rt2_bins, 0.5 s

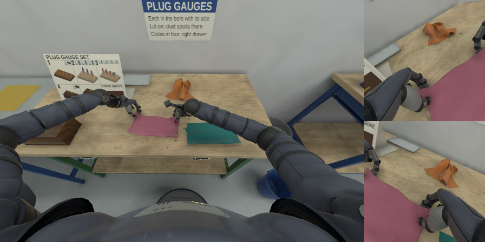R 544 37 924, -13 32 -94, 99 5 -12, 18, tips 15 31 124, 24 63 126, 6 63 125, -10 41 66, -22 39 60. L 577 270 924, -20 -24 -95, -95 27 13, 19, tips 15 -30 124, 24 -63 125, 7 -64 125, -10 -40 66, -22 -39 59. Base. Head 0 54. Camera 123 0 1493, 58 0 -81, 0 -100 0

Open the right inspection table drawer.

0 135 128 139 128 128 128 179 128 124 128 128 131 128 128 131 128 128 128 128 128 128 128 136 129 140 128 128 128 179 128 131 128 128 125 128 128 125 128 128 128 128 128 128 128 128 128 128 128 128
